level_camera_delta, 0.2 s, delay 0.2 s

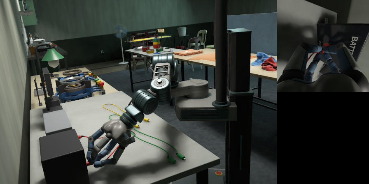R -194 444 737, -72 62 -31, -68 -56 48, 15, tips 0 -18 156, 15 0 155, 0 16 155, -19 0 156. Base. Camera 502, -3 29 96, 100 10 0

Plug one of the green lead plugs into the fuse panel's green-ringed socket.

R503496502500500500523t500490502i513500503m500511503r491500502 B500500500
